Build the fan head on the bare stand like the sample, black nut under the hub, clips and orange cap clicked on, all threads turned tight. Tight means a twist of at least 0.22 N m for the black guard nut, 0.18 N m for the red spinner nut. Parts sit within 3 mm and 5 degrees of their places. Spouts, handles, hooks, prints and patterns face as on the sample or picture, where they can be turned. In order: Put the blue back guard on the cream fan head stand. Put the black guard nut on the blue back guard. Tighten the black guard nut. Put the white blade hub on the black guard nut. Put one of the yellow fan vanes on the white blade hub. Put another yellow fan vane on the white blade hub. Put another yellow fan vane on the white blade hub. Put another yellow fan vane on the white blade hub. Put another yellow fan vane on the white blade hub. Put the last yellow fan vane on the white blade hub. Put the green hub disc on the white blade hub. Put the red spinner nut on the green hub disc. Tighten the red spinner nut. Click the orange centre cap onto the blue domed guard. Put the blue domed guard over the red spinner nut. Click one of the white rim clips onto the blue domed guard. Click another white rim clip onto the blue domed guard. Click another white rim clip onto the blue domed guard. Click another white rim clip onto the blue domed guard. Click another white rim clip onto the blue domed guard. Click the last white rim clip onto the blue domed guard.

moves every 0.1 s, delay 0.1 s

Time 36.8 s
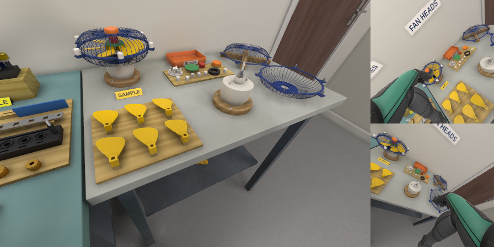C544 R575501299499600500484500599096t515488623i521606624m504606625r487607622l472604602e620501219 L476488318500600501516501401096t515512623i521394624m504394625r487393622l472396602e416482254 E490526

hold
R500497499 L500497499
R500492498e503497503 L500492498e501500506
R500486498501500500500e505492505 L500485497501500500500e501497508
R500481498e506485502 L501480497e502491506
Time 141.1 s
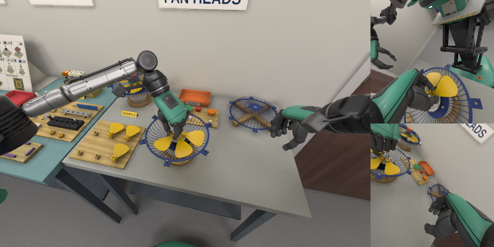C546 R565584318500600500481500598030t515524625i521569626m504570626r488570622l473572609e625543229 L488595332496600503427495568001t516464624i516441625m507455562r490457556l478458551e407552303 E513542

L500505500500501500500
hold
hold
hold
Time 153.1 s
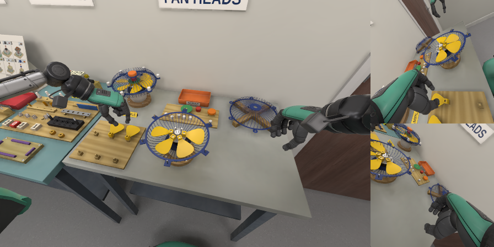C546 R565584318500600500481500598030t515524625i521569626m504570626r488570622l473572609e625543229 L438598351504600498403503478012t515472625i515434626m507457574r490460566l478461559e378540273 E513542

L462525512498531502500e521518530
L471523508499524502500
L482519505499515502500
L491514502499508502500
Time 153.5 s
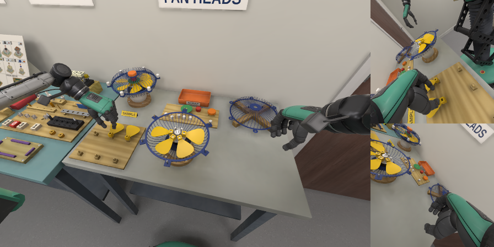C546 R565584318500600500481500598030t515524625i521569626m504570626r488570622l473572609e625543228 L423608355501600495402502518012t515472625i515434626m507457574r490460566l478461559e386548284 E513542

hold
hold
hold
L500507499
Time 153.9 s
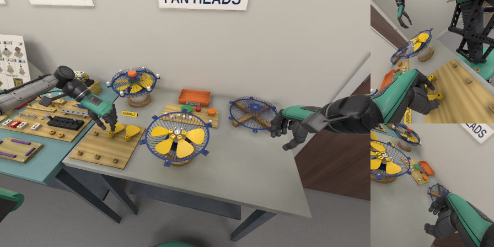C546 R565584318500600500481500598030t515524625i521569626m504570626r488570622l473572609e625543229 L421611356499600494403501522012t515472625i515434626m507457574r490460566l478461559e389550287 E513542

L500514499501499500500
L500515500
L500511500
L501507500
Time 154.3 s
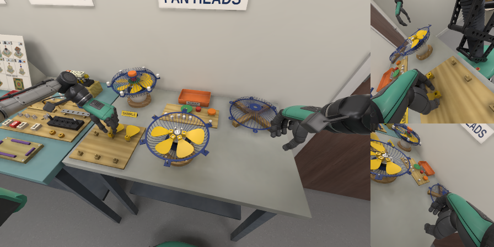C546 R565584318500600500481500598030t515524625i521569626m504570626r488570622l473572609e625543229 L421616356499600495402500522012t515472625i515434626m507457574r490460566l478461559e389551287 E513542

L501502500
hold
hold
Lt500496500i500505500
Lt500494500i500507500
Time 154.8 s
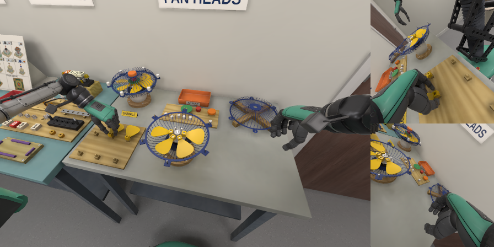C546 R565584318500600500481500598030t515524625i521569626m504570626r488570622l473572609e625543229 L422617356499600495402500522012t515472625i515434626m507457574r490460566l478461559e390552287 E513542

Li500507500
Lt500495500i501508500
Lt500495500i501508500
Lt501496499i501506498
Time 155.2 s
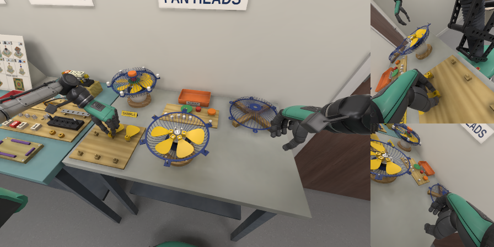C546 R565584318500600500481500598030t515524625i521569626m504570626r488570622l473572609e625543229 L422617356499600495402500522003t515467625i515441627m507457574r490460566l478461559e389552287 E513542

Lt501489496i502512495m500500498r500500498l501499498
Lt502483493i503517492m500500497r500500497
Lt502482493i503518492m500500497l501499497
Lm500500497r500500497
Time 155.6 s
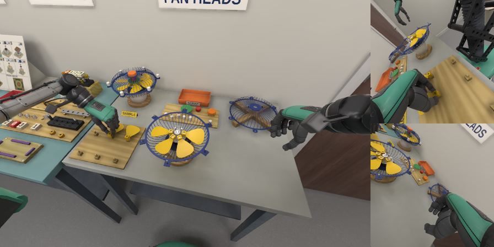C546 R565584318500600500481500598030t515524625i521569626m504570626r488570622l473572609e625543229 L422617356499600495402500522001t515466624i516442626m507457572r490460564l479460557e389552287 E513542

Lm500500497r500500497l501500498
Lm500500497r500500497l500500498
Lm500500497r500500497l500500498
L499498500
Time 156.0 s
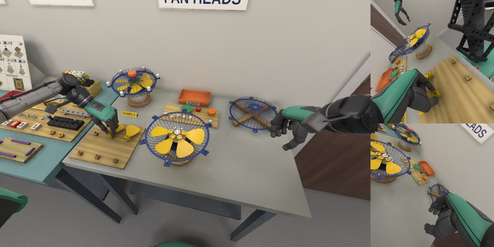C546 R565584318500600500481500598030t515524625i521569626m504570626r488570622l473572609e625543229 L422617356499600495402500522001t515466624i516442626m507456568r490460561l479460555e389552287 E513542

L500492500m500500497r500499497l500499498
L501485500
L504477499500499500500m500500497r500499498l500499498
L509471497500498500500
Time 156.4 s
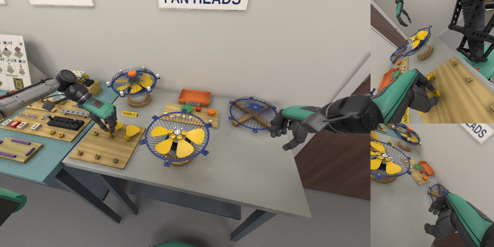C546 R565584318500600500481500598030t515524625i521569626m504570626r488570622l473572609e625543229 L422613356499600495402500521001t515466624i516442625m507456565r490459558l478459552e389551287 E513542

L521465495501495500500
L534463494502492499500m500499499r500499499l500499499
L543466492502490499500
L548471490502488499500
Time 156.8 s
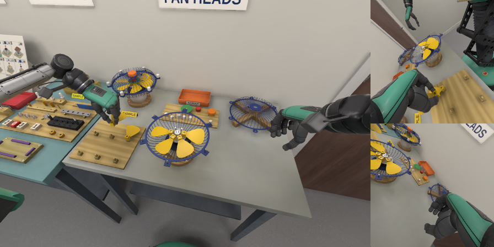C546 R565584318500600500481500598030t515524625i521569626m504570626r488570622l473572609e625543229 L433598354500600497401500512002t515466624i516443625m507456563r490458556l478458551e385546283 E513542

L551475490502488498500
L553479490502488498500
L554483490503487499500e502496504
L555486489503486499500
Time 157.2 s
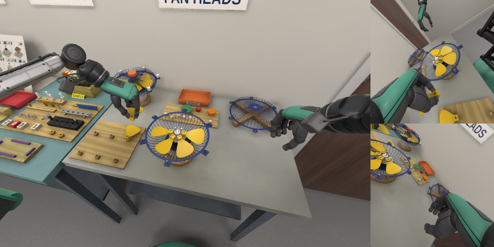C546 R565584318500600500481500598030t515524625i521569626m504570626r488570622l473572609e625543229 L456588349502600501400502494002t515466624i516443625m507455563r490458556l478458551e384544282 E513542

L556490489503486499500
L555496489503487499500
L550503490502488499500
L542509492502490499500
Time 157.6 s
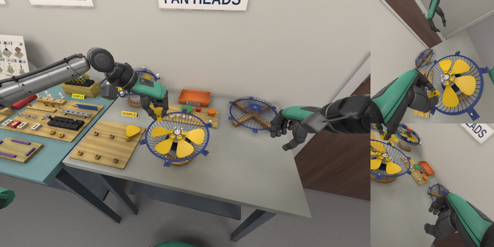C546 R565584318500600500481500598030t515524625i521569626m504570626r488570622l473572609e625543229 L479585345502600505403503475002t515466624i516443625m507455563r490458556l478458551e387545287 E513542

L527514495502493499500
L512515497
L504509498
hold
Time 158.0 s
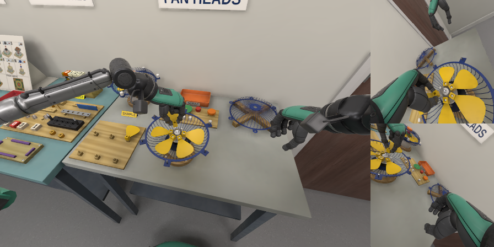C546 R565584318500600500481500598030t515524625i521569626m504570626r488570622l473572609e624543229 L490590343502600507406504467002t515466624i516443625m507455563r490458556l478458551e392549292 E513542

L500500500
hold
hold
L499502500501499499500
L499504500503499498500
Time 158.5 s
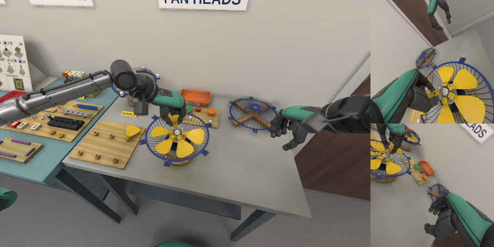C546 R565584318500600500481500598030t515524625i521569626m504570626r488570622l473572609e624543229 L490591343502600508406505467002t515466624i516443625m507455563r490458556l478458551e392549292 E513542

L499505499502500498500
L499506500
L500506500
L500506500500499500500
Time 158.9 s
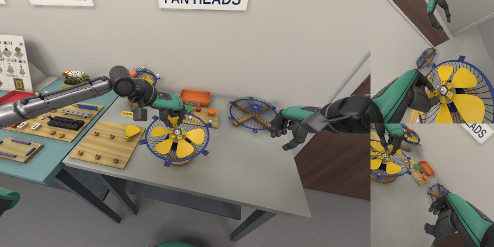C546 R565584318500600500481500598030t515524625i521569626m504570626r488570622l473572609e625543229 L490593343504599510406507467002t515466624i516443625m507455563r490458556l478458551e391550290 E513542

L500505500500498500500
L500505500
L500505500500499500500
L499504500
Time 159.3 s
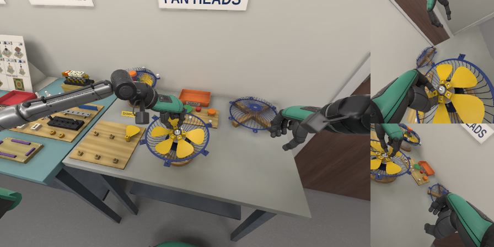C546 R565584318500600500481500598030t515524625i521569626m504570626r488570622l473572609e625543229 L490596343504599510407508465002t515466624i516443625m507455563r490458556l478458551e391551290 E513542

Le499496500
hold
hold
hold
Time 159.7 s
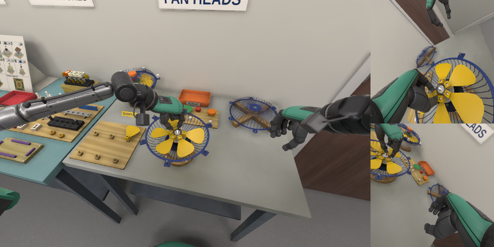C546 R565584318500600500481500598030t515524625i521569626m504570626r488570622l473572609e625543229 L489596343504599510407507464002t515466624i516443625m507455563r490458556l478458551e391550290 E513542

Lt501488496i502513495r500499500
L500500501t501496499i501504499
Lt500501500i500499500r500501500
Lt500501500i500499500r500501500
